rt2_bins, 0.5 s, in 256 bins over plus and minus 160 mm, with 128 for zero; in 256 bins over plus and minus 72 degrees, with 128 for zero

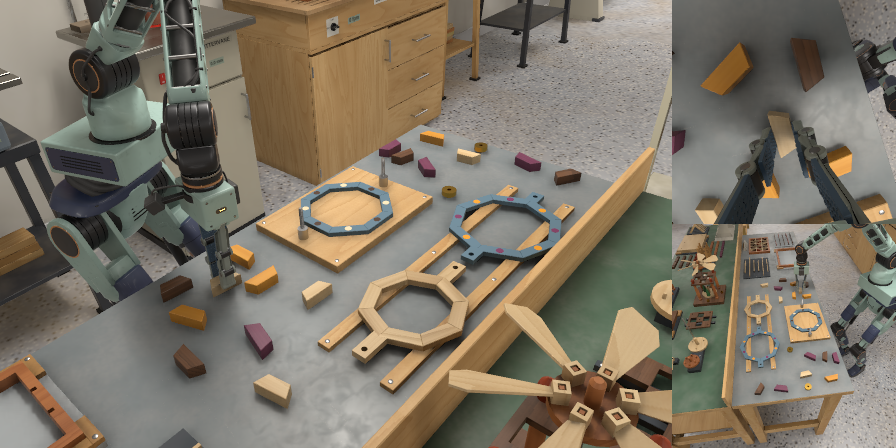R 450 -272 35, -1 -1 -100, -88 48 0, 23. Base. Camera 973 -901 662, -35 75 -56, 92 39 -5

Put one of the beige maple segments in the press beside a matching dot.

0 130 133 151 128 128 132 233 128 128 128
